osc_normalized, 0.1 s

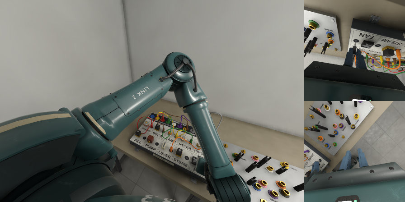R 350 -229 187, 24 -10 -97, -40 -92 -1, 22. L 401 6 85, 63 15 -77, -22 98 1, 11. Base. Head 40 34. Camera 97 57 538, 63 53 -56, 64 -76 0

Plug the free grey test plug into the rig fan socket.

[0.000, 0.000, 0.000, 0.000, 0.000, 0.000, 0.61, 0.002, 0.000, -0.013, 0.000, 0.000, 0.000, 0.99, 0.000, 0.000, 0.000, 0.000, 0.000]
